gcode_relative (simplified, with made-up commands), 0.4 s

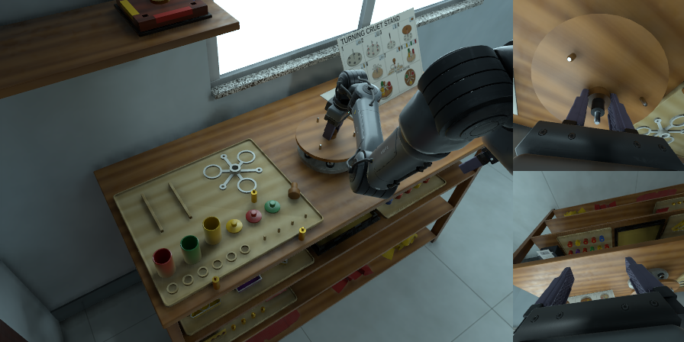R 287 -158 144, 40 14 -91, -34 94 0, 94. L 551 178 93, 13 11 -98, -60 80 1, 37. Base. Camera -324 625 923, 67 -15 -73, -22 -98 0

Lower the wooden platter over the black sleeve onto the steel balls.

T2 G91 G1 X0.1 Y-0.4 Z-24.2 A0.0 B0.0 C0.0 S26.8
